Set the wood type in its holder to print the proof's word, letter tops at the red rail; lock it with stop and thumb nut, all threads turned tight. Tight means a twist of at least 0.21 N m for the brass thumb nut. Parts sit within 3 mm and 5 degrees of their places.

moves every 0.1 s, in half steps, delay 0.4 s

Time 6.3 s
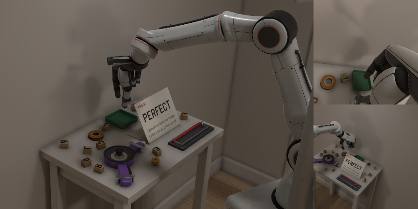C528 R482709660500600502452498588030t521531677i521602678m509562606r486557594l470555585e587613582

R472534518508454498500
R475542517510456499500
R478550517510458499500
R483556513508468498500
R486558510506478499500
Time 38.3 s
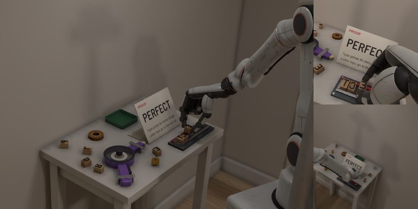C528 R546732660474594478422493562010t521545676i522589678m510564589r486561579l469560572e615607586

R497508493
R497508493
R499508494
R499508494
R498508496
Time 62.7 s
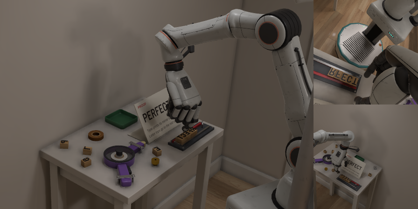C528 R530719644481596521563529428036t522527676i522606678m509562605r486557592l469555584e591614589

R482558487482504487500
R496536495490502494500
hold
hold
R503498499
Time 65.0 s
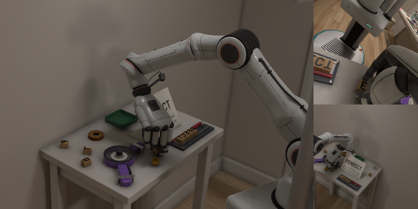C528 R518740632500600500560500420012t522542676i522590678m509562605r486557593l470555584e569633601

Rm500500496r500500496
R503494499m500500496r500501496l500501497
R506474502504498505500t501509498m500500496r500501496l500501497
R514454509510496511500i501491498m500500496r500501496l500501497
R527444517516496515500m500500496r499501496l500501497
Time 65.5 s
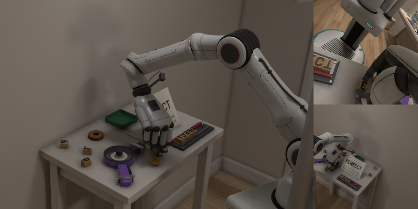C528 R518740632500600500560500420010t521544676i522588677m509562597r486557586l470557578e570633601

R540444530520494520500m500500496l500501497
R555452547524492522500
R569462560526490519500m500501497r500502499l500501499
R577474573520484510500
R582486580512480500500
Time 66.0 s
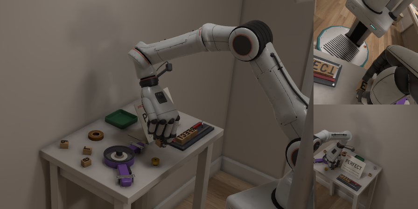C528 R522729637488599511562516423010t521544676i522588678m509562592r486558581l469559573e581621594

R580500586499478487500m500501500r499502499
R575508588486478477500
R562518577478484474500
R550524563476492475500
R535528546481498478500
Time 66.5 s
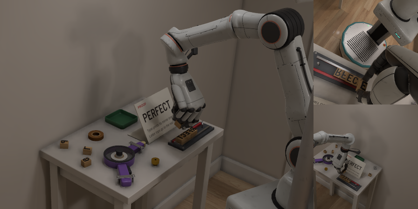C528 R542723657478595521571530437011t521544676i522588678m509564589r486560580l469560572e594614592

R521528527486500484500
R511518512494500491500
hold
hold
hold
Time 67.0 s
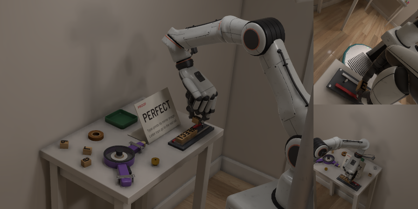C528 R555729672495600499580504440011t521544676i522588678m509564589r485561579l469560572e586628611

hold
hold
R501500498499504502500
R499504497498508503500
R501508498
R501510498
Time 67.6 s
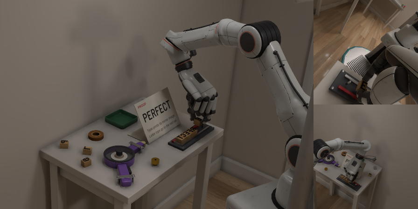C528 R555730672497600499580502439011t521544676i522588678m509564589r485561579l469560572e586629612

R501510498
R501508498
R499508497
R499508494
R499508494
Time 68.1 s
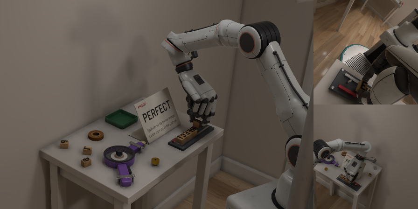C528 R555733672495600498577503437011t521544676i522588678m509564589r485561579l469560572e586630613

R499508494
R497508493
R497508493
R500508496
R501510498
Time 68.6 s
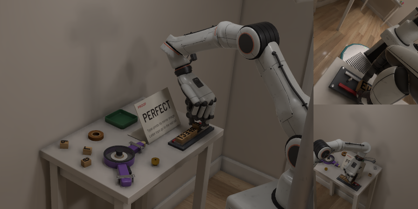C528 R554735671495600498577503437011t521544676i522588678m509564589r485561579l469560572e585631613

R501512498
R501498498
R500498500
hold
hold
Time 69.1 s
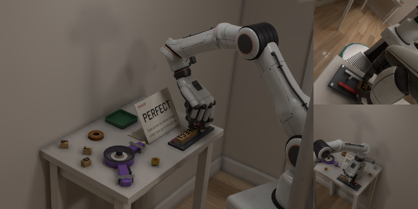C528 R554737670495600498577502437011t521544676i522589678m509564589r485561579l469560572e584631613

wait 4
R504500498
R504502498
R503506499
R503510499
R503498499
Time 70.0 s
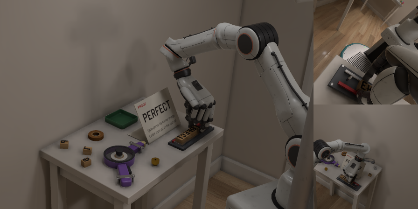C528 R554737670495600498577502437011t521544676i522589678m509564589r485561579l469560572e585631613

hold
hold
hold
hold
hold
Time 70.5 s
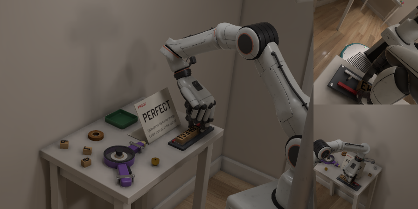C528 R554737670495600498577502437011t521544676i522588678m509564589r485561579l469560572e585631613

R501500498t501506498i501494498
Rt500502500i500498500
Rt500499500i500501500
Rt500499500i500502500
R503496499t500498500i500502500
R503492499t500498500i499503500
R503480499t500494500i499507500m500500503r500499502l500499502
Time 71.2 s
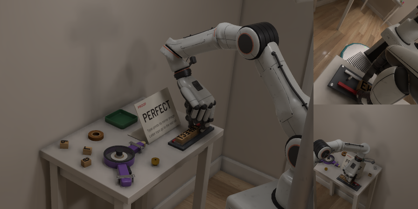C528 R554737670495600498577503437012t521543676i522589678m509564589r485561579l469560572e585631613

R501466498502500501500t501490500i500511500m500497506r500498506l501497504
R495444497505496503500m500498511r501495507l501497508
R485424493510490506500t500494500i500506500m500499505r500498508l501499504
R465408485516474508500m499500509l500500502
R443406478519458507500r500501505l500500502
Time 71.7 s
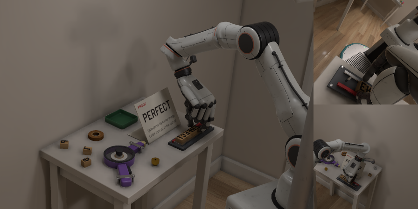C528 R554735670495600498577503437020t521538676i521595678m509564591r485560581l468559573e586629612

R421418471520446506500m500499505r500500503
R409432468521438504500m500500503r500500503l501500502
R403446467521434501500r500500502l501500502
R403458467521436501500m500501501l501500502
R402470468522436500500l500500502
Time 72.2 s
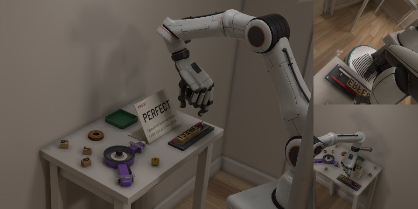C528 R544713667487599509589515458031t521530676i521604678m509561603r486558591l469557580e588618596

R398476466522434500500l500499502
R398484466522436500500
R397490468522436500500l501499501
R395498467522436502500
R390504464524434503500
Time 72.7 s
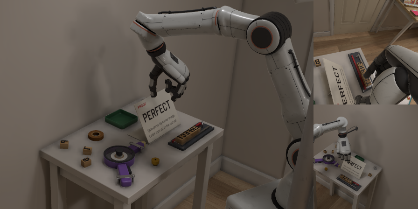C528 R516701659479596517596517522031t521530676i521604678m509562605r486558593l469557583e585615583

R392510465523438505500
R389518465519438507500
R394528469515440510500
R396538470513442513500
R398550471509446515500
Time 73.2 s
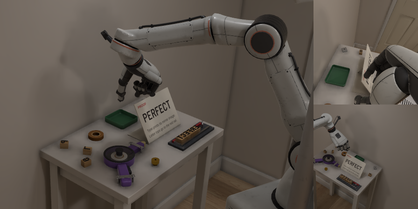C528 R485700650469593521565505576031t521530676i521604678m509562605r486557593l470555584e581615575

R408562477505452515500
R419576482499458513500
R436588485496466510500
R459590490494478506500
R481578497494490501500
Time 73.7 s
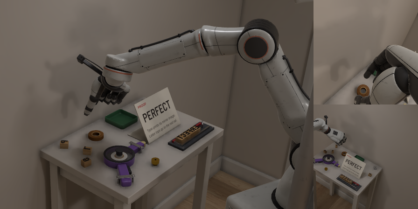C528 R454710641454588511516496599031t521530676i521604678m509562605r486557593l470555584e574619575

R496542502
R502514504
hold
hold
hold
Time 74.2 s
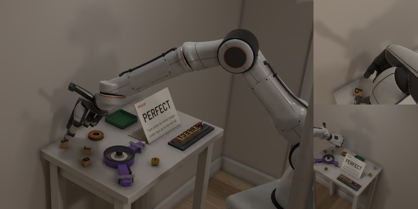C528 R440732637451587497493500600031t521530676i521604678m509562605r486557593l470555584e564628580

hold
R498512499500502500500t500505500i500495500
R496524500500504500500t500510500i500490500
R491530499500504500500t500511500i500489500
R489526498t500510500i500488500
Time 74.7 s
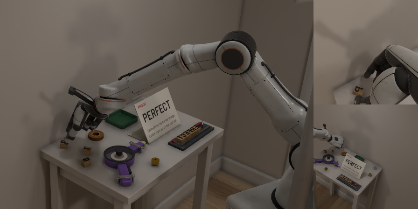C528 R441733637450587497494500600031t521530676i521604678m509562605r486557593l470555584e564628580

R492520497t500509500i501488500
R494510498t500509500i501489500
Rt500508500i500495500
Rt500499500
Rt501503498i501494497m500500498r500500499l500500499
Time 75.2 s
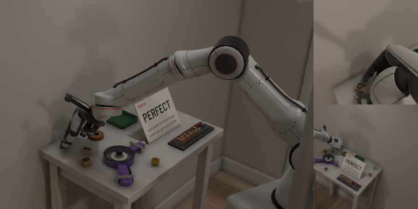C528 R438740637450587498496500600009t521544676i522588678m509562605r486557593l470555584e560633580

R503498499t501507497i502489496m500499495r500500496l501500496
Rt501510497l501501496
Rt501511497m500500495r500500496l501501496
Rm500500495r500500496l501501496
Rr500500496
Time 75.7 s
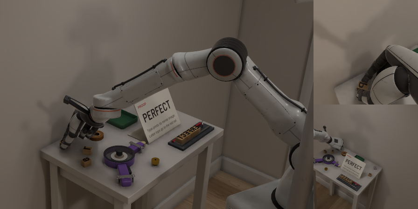C528 R437741637450587498496500600005t521546676i523583677m509562603r486557592l470555583e559634580

R503496499m500500496r500501496l500501497
R501494498i501491497m500500496r500501496l500501497
hold
Rm500500496r499501496l500501497
R503498499
